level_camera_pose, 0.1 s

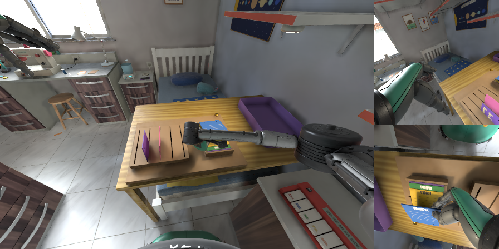R 105 450 402, 45 28 85, -9 96 -27, 0, tips 14 40 123, 24 50 125, 6 52 125, -10 43 56, -22 41 51. L -401 101 376, 41 87 26, -4 30 -95, 96, tips 15 12 123, 21 -106 124, 4 -106 125, -13 -107 122, -28 -104 102. Base. Head -2 41. Camera 557, 0 69 73, 100 0 0
R526612351545528585491596473000t500500500i500500500m500500500r500500500l500500500 L400525344541587526496530405096t500500500i500500500m500500500r500500500l500500500 B500500500 E500500

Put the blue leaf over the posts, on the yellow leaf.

R527614351545528585492596473000t508539477i493478488m498481488r500499500l501500500
